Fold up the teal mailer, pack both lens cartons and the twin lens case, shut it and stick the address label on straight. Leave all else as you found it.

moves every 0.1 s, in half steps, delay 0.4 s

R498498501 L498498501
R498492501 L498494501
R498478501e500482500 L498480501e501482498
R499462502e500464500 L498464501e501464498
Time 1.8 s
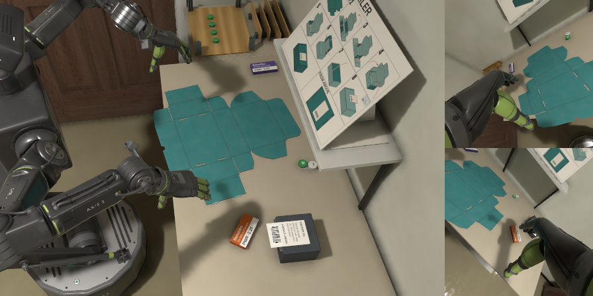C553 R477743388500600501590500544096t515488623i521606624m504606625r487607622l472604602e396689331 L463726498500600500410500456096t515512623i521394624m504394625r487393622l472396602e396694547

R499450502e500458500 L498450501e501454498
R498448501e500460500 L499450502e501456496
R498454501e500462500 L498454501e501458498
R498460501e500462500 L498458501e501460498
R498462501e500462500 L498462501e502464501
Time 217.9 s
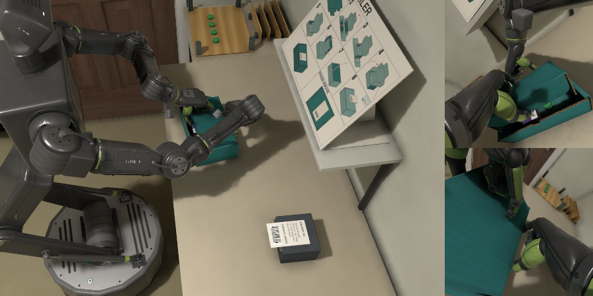C553 R513785487495600499472500596054t514500625i514593626m507544570r490541562l478539557e468745419 L486774484523597507407524471043t518492625i515412625m506456574r490460566l479461559e424747543

Rm500500497r499500498l500501498
Rt501501500i501499500 Lt499507500i500492500
Rt500498500i500502500 L494498498498500508500t500514499i500485499m501501500
L490496497496500513500t501515498i501484498
Ri500502500m500500501r500500501l500499501 L489496496495500515500t500511498i500491499
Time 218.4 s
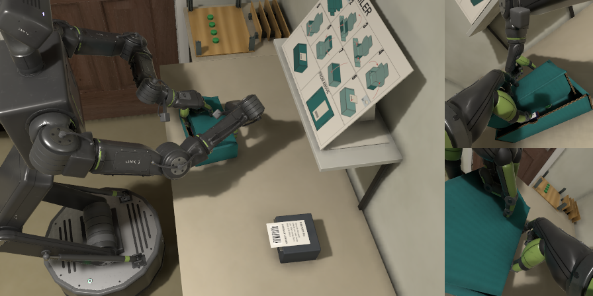C553 R513786487495600499472500596051t515502625i515591626m507544570r490541563l479540557e468746419 L485774484525596508408527471045t518494625i515412625m505456575r490460566l479461559e423747543

Rt500499500i500502500m500500502 L487500494495500517500t498505500i500498500
Rt500497500i500503500m500500505r500500502l500500502 L487502494495500515500e504494499
Rr500500502l500500502 L487504496496502511500t498499501
Rr500500502 L490504499498500508500
Rr500500502l501500502
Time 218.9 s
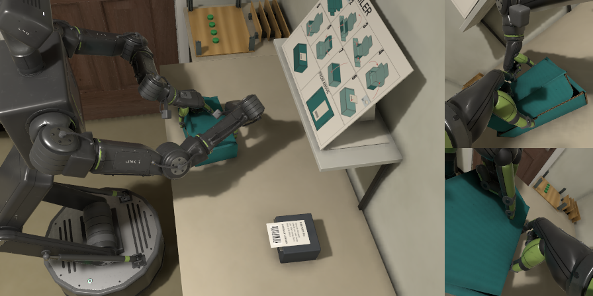C553 R513786487495600499471500596054t515500625i515594626m507544570r490541562l478539556e468746419 L483774483514599505406515470071t517512623i515395624m506457574r490460566l479461559e424747542

Rr500500502l501500501 L496502499
L498498499i500503501
Lm500500499
hold
Li500503501
Li500504501m500500501
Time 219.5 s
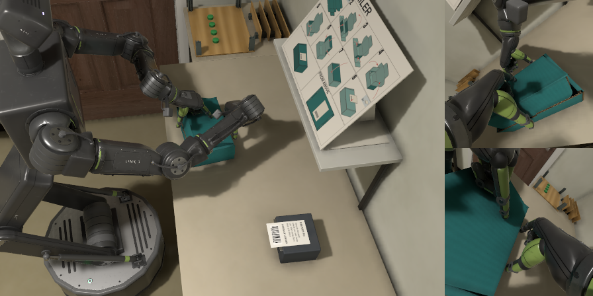C553 R513786487495600499472500596058t515497625i515596626m507544574r490541565l479540559e468746419 L481775483508600503405508470070t515511624i515394624m506457575r490460566l479461559e424746542

Lm500500501
L494504498
L490508499499500502500i500504501
L484512497
L483516495500500500500
L483520495501500496500i500507502
L483522495502500494500
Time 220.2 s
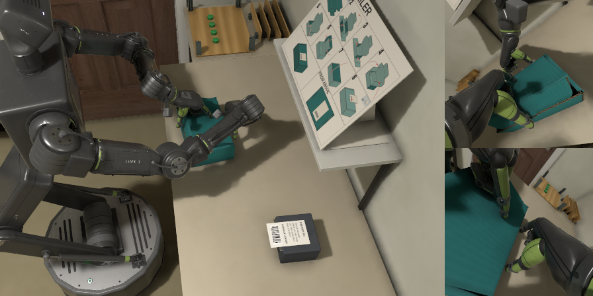C553 R513786487495600499472500596058t515497625i515596626m507544574r490541566l479540559e468746419 L480775482508600503405508470070t515511624i515394623m506457575r490460566l479461559e424747542

L487524496502500494500i500508502
L490520497501500496500i500508502
L492514498i500509503
L494506498500502500500i501509503
Li501510503
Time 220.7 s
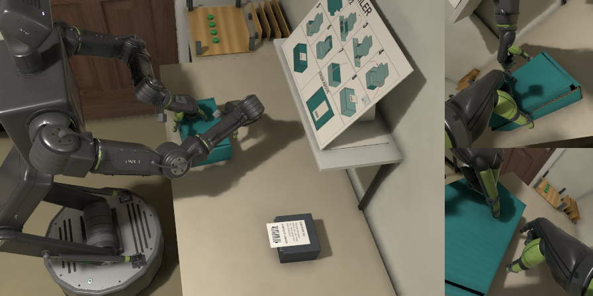C553 R513786487495600499472500596058t515497625i515596626m507544574r490541566l479540559e468746419 L477780482513599504406513470070t515511624i515396624m506457575r490460566l479461559e421750542

Li501511502
Rt500503500i500497500 L498502499t500497501i501512503
R503486499t500510500i500490500 L496488499t500488501i500515501
R509470499i500490500 L496470499t500486501
R509452492t500509499i500491499 L502456507499504502500i500508499
R504438482t500508499i500491499 L507450519500510500500t500491499i500506499e505468525
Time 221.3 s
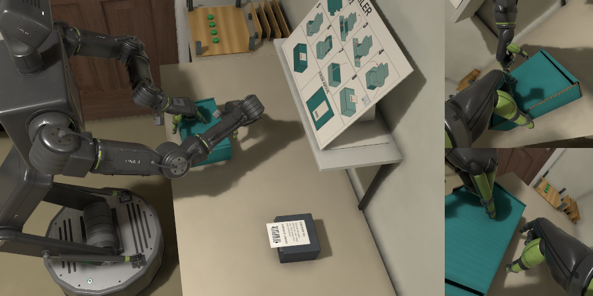C553 R513786487495600499472500596057t515498625i515596626m507544574r490541566l479540559e468745419 L477781482515599504406515471067t515510624i515400625m506457575r490460566l479461559e421751543

R500422473t500509500i500489500 L507462523500520500500t500490499i500509499e491466541
R499414464500502500500t500511500i500488500e522476463 L507478523500528500500t500489500i500511500e479472548
R503436444508512496500t500510500i500495500e517498421 L507486523499534497500t500488500i500512500
R504472422514524490500t500503500e499532391 L507486523499536497500t500490500i500505500
R503494411516528488500t501501499i501495499m500500499r500500499e479550388 L509486526501534498500t500491500i500506500
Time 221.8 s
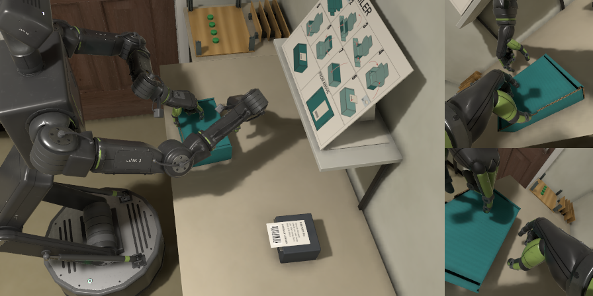C553 R514774485495600499472500596037t515511624i515581625m507544574r490541566l479540559e471741417 L478772484514599503404514476042t515494625i515416626m506457575r490460566l479461559e421745548

R503496411518528489500t500501500i500497500m499500500r500499500 L510486528501534498500t500500499i500505500m500500499
R504494413518530489500t500503500i500498500 L511488531498534499500t500499500i500503500
R504492413519530487500m500500501r500500501 L511488533498534499500t500499500i500503500
R504494413519530487500t500503500i500497500r500501500 L511488533499536497500t500493499i500506498m500500498r500500498l500499499
R504494413517528486500t500499500i500501500 L511488531499536497500t499500500i500500499m500500501r500500501l500500501
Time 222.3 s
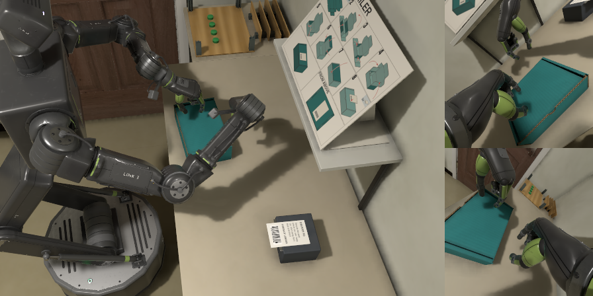C553 R516763467504600509488491599023t515520624i515572625m507544573r490541565l479540559e469749390 L480769491515599499401515507021t515478624i515429626m506457575r490460566l479461559e412738561

R504494413516528488500t500499500i500501500 L511486531501534498500t500499500i500498500r500500501l500500501
R504494415516530488500t500499500i500501500 L509488530500534500500r500500501l500500501
R504496415519530487500 L509488530498534499500
R504494413519530487500 L511488533499534497500
R504494415517530486500e430520461 L511488533501534498500
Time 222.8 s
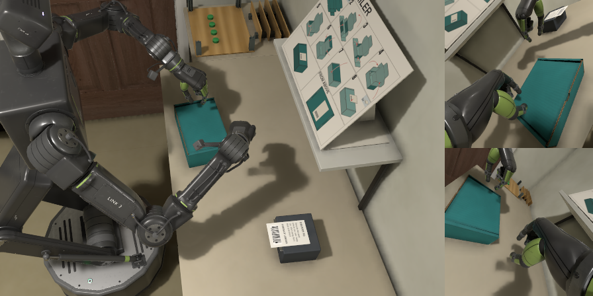C553 R518761443520595523514474596020t515522624i515571625m507544574r490541566l479540559e454758366 L484766499514599493410516540016t515476624i515434624m507457573r490460566l479461559e404730569

R506494416517528486500e431522472 L511488533501534498500
R505496418516528488500e433520481 L511488531500534500500
R505496418516530488500 L511490526498532499500
R503496417517530486500 L505492516499522497500
R503496417517530486500
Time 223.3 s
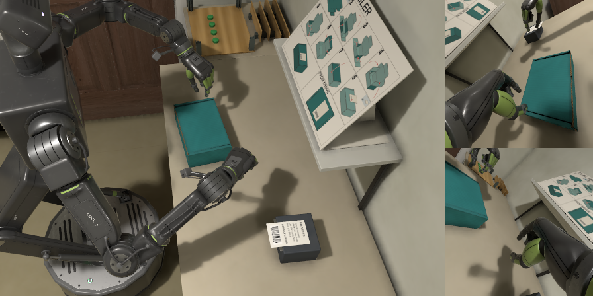C553 R520760420539587531535455582021t515522624i515571625m507544574r490541566l479540559e434763353 L487763508512599489427517566018t515476624i515431625m507457575r490460566l479461560e402726572

R503494417517530486500
R504494420517530486500
R505498424516530488500
R503502432516530488500
R501506450517530486500e467534544
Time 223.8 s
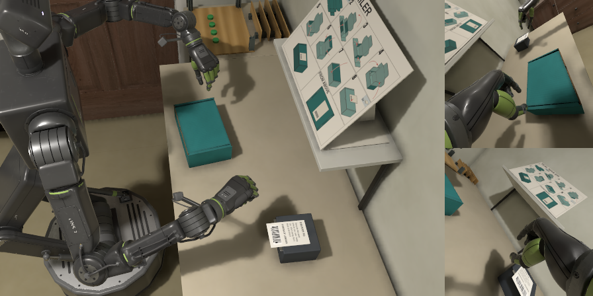C553 R523758397558575531549437561021t515522624i515571625m507544574r490541566l479540559e417769352 L489762512511598486441518579017t515476624i515431625m507457575r490460566l479461560e404726571

R500512468517530486500e471538558
R499516485517530486500
R497520497517530486500 L497496501
R495524503517530486500
R496522505516528488500
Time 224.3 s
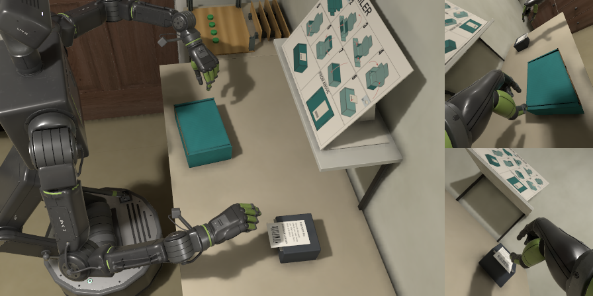C553 R525759378576562523554422531021t515522624i515571625m507544574r490541566l479540559e407777361 L489762512511598486441518579017t515476624i515431625m507457575r490460566l479461560e404726571

R497514503511518493500e485510539
Re494500506
hold
hold
hold
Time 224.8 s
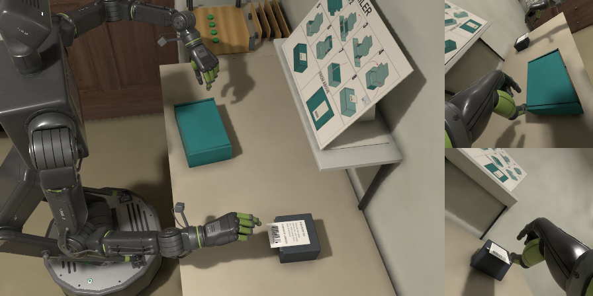C553 R525765377585551511551414507021t515522624i515571625m507544574r490541566l479540559e401783379 L489761513511598486441518579017t515476624i515431625m507457575r490460566l479461560e404726571

hold
hold
L496496499
hold
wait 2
R512524502501500498500t500501500
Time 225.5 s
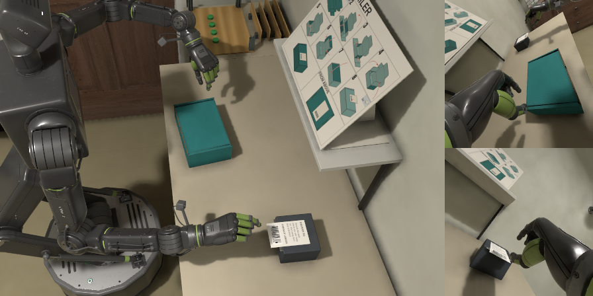C553 R525765377586551511550414506021t515522624i515571625m507544574r490541566l479540559e401783379 L488761512511598486441518579017t515476624i515431625m507457575r490460566l479461560e404726571

R526550504t500506499i500496499m500500499r500500499l500500499e506486449
R534562500t500504500i500496500m499500500r500499500l500499501e519492468 L499498497
R535558501i500498500l500499500e534508525
R538538506m500500501r500500501l500500501e541512549
R537518508t500502500i500499500m501500500e541506536
R530508505t500501500e534500517
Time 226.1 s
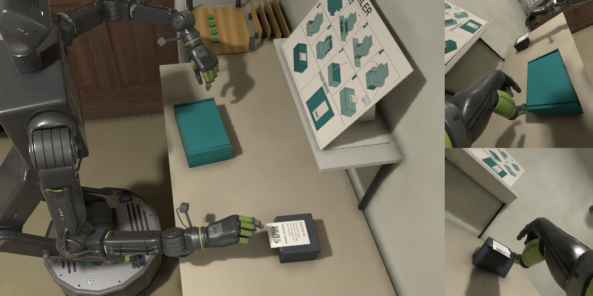C553 R530774377586550511550413505015t515526624i515569625m506544574r490540565l478539559e403781372 L488761512511598486441518578017t515476624i515431625m507457575r490460566l479461560e404726571

R520504502t500503500i500498500l501500500e524500510
R510500501t500499500i500499500m499500500e513500504
R503498499t500503500i500498500r500500499e506500500 L498498499
Rt500499500i499500500r500500499e503498499
Rt500499500r500499500
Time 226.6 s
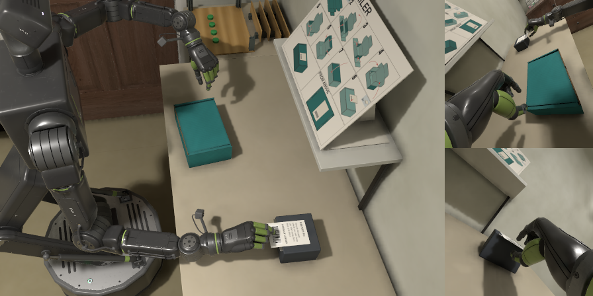C553 R539780378586550511550413505014t515527624i516568625m507544574r490540566l478539560e412783381 L489761512511598486441518579017t515476624i515431625m507457575r490460566l479461560e404726571

Rr500500501
Rt500504500i500497500
Ri500496500
hold
Rt500504500i500496500
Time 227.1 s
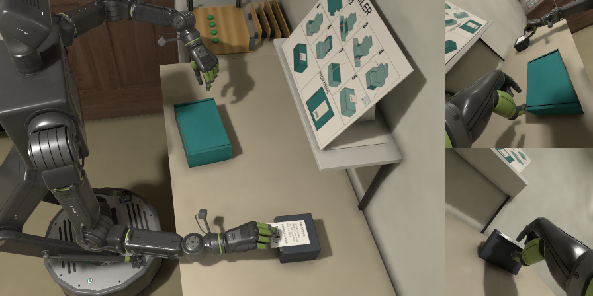C553 R540780378586550511550413505013t515527624i515567625m506544574r490540566l479539560e413783381 L489761512511598486441518579017t515476624i515431625m507457575r490460566l479461560e404726571

Rt500504500i500496500
Ri501496500
Rt500504500i501496500
Rt500504500i501496500
Rt500504500i500496500
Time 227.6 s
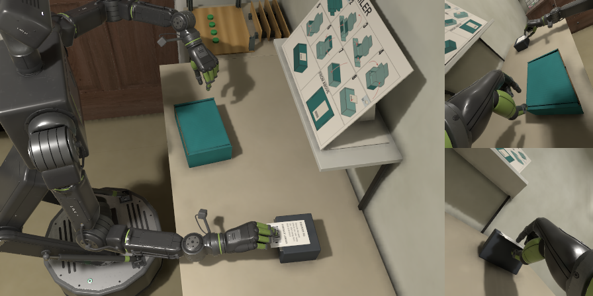C553 R540780378586550511550413505005t515533624i515562625m506543574r490540567l479539560e413783381 L489761512511598486441518579017t515476624i515431625m507457575r490460566l479461560e404726571

Rt500504500i499500500
Rt499504500
Rt500504500i500501500
Rt500501499i501497499r500500499
Rt500505498i501492498m500500498r500500498l500500498
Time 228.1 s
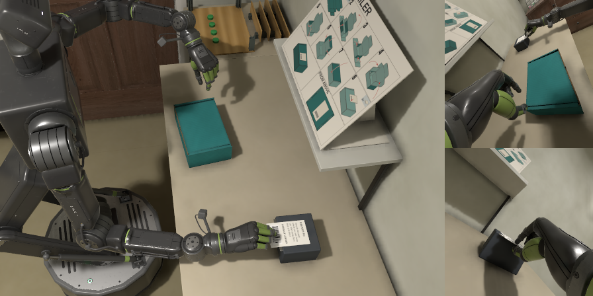C553 R540780378586550511550413505000t515539624i516558626m506544574r490540567l479539560e413783381 L488761512511598486441518579017t515476624i515431625m507457575r490460566l479461560e404726571

Rt501506497i502490497m501500497r500500497l500500497
Ri501491497r500500497
Rm500500497r500500497l501500497
Rm500500497r500500497
Rm500500497r500500497l501501498
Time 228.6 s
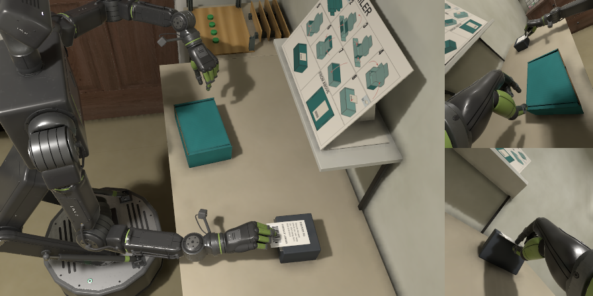C553 R540780378586550511549413505000t515541624i516557625m506544573r490540565l479539558e413783381 L489761512511598486441518579017t515476624i515431625m507457575r490460566l479461560e404726571

Rm500500497r500500497l500500498
Rm500500497l500500498
Rm500500497r500501497l500500498e497496478
R498498499m500500497l500501498
R496488499m500500497e496490461
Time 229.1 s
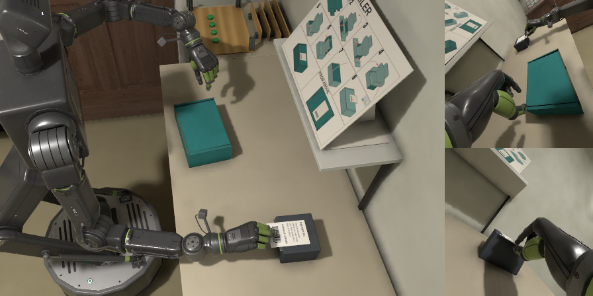C553 R540780378586550511549413505000t515542623i516557625m507544568r490540560l479540554e413783381 L489761512511598486441518579017t515476624i515431625m507457575r490460566l479461560e404726571

R496476499
R493458496m500501498r499501499l500501499
R489440496
R482424498499500497500i501495499l500501499
R477416499r500501499
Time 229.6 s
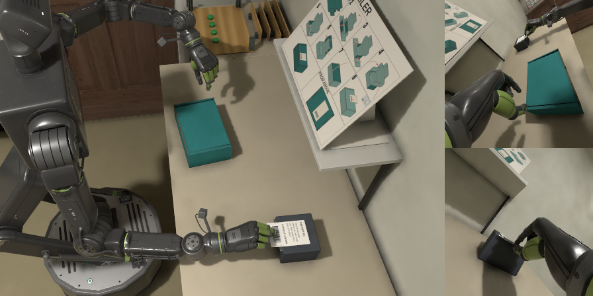C553 R540777378586550511550414505000t516542623i516555625m507544564r490541557l479541552e412781373 L489761512511598486441518579017t515476624i515431625m507457575r490460566l479461560e404726571

R472418516500498500500t500505498
R465428539r500502499
R458450560500498500500
R456474574500496500500e506490494
R456488580500494500500e505512510
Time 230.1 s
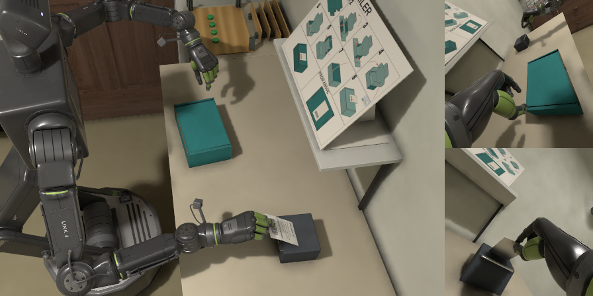C553 R535759379586550511549413506000t516542623i517554625m507545563r490542556l478542551e414757338 L488761512511598486441518579017t515476624i515431625m507457575r490460566l479461560e404726571

R455492582e507522517
R455494582500496500500e510528522
R454496584500494500500
R454496584501494498500
R455496582501494498500
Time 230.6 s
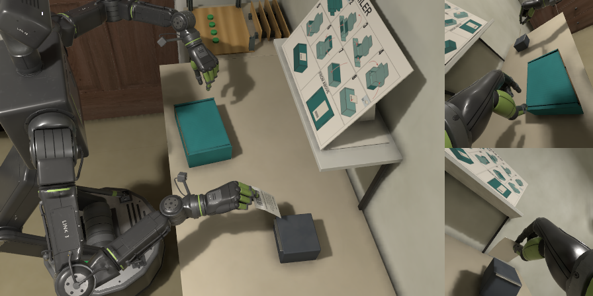C553 R523753399585550513550414507000t516542623i517554625m507545563r490543556l478542551e416754336 L489761512511598486441518579017t515476624i515431625m507457575r490460566l479461560e404726571

R455496582
R455496582500496500500e507546557
R455496582500494500500e503548562
R455498582500494500500e503544564
R455498582500494500500e501542570
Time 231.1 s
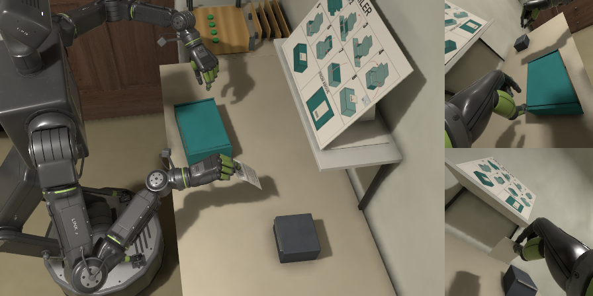C553 R511752422585550517549413509000t516542623i517554625m507545563r490543556l478542551e419764346 L489761512511598486441518579017t515476624i515431625m507457575r490460566l479461560e404726571

R455496582500494500500e499538571
R455498582
R455498582500496500500
R456498580500494500500
R458498581500494500500
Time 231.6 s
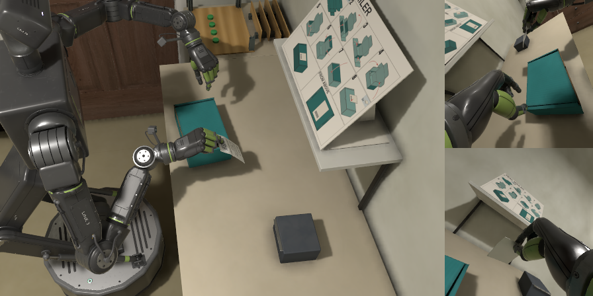C553 R499752445584550521549414512000t516542623i517554625m507545563r490543556l478542551e419777365 L488761512511598486441518579017t515476624i515431625m507457575r490460566l479461560e404726571

R461500582
R466504581
R476520562500498500500
R487538534
R494542511502498501500
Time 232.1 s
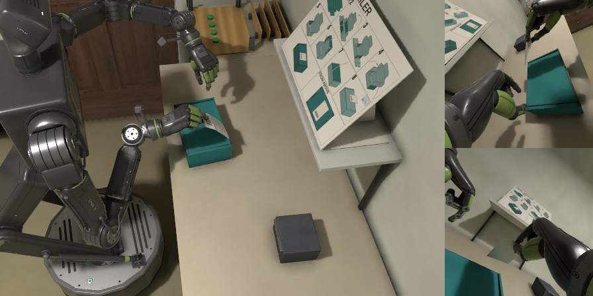C553 R488752468583550523548414514000t516542623i517554625m507545563r490543556l478542551e417783386 L488761512511598486441518579017t515476624i515431625m507457575r490460566l479461560e404726571

R496534499
R494524494
R489518494
R485516495
R483516495
